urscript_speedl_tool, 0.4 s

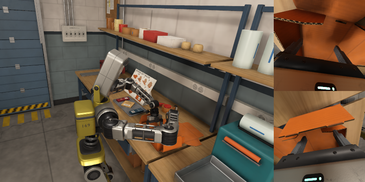R 272 798 1013, -2 100 9, -92 1 -40, 89. L 201 843 1163, 11 96 -25, 92 0 40, 106. Base. Camera 890, 3 41 91, 100 -7 0

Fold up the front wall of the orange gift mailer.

speedl(in_tool([0.000, 0.000, 0.000, 0.00, 0.00, 0.00]), a=5) # right
rq_move(47) # right
speedl(in_tool([-0.055, -0.098, -0.166, 0.00, -0.18, -0.01]), a=5) # left
rq_move(128) # left
set_base([0.000, 0.000, 0.000])
